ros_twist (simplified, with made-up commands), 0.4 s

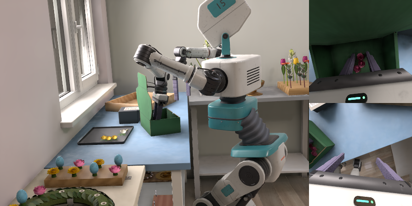R 416 -144 121, 0 0 -100, 0 -100 0, 128. L 418 145 25, 13 16 -98, 75 -66 0, 44. Base. Camera -704 1744 543, 56 -80 -20, -82 -56 -7

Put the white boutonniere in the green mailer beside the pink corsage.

right_twist: {linear: {x: 0.000, y: 0.000, z: 0.000}, angular: {x: 0.00, y: 0.00, z: 0.00}}
right_gripper: {position: 0.128}
left_twist: {linear: {x: -0.005, y: 0.001, z: 0.038}, angular: {x: -0.04, y: -0.01, z: 0.09}}
left_gripper: {position: 0.044}
cmd_vel: {linear: {x: 0.000, y: 0.000}, angular: {z: 0.000}}
